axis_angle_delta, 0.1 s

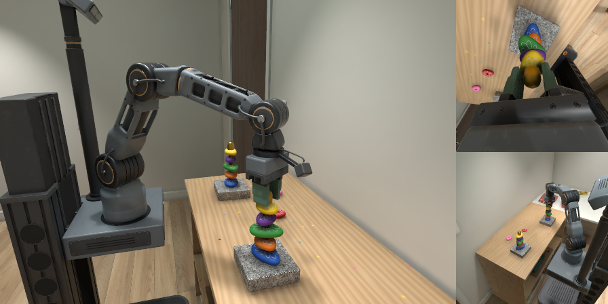R 431 -335 1008, 0 0 -100, -83 -56 0, 35. Base. Camera 214 -891 1294, 21 93 -29, 97 -23 -2

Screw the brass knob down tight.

rotation: 0.03 0.03 1.00 0.1; gripper: 0.0
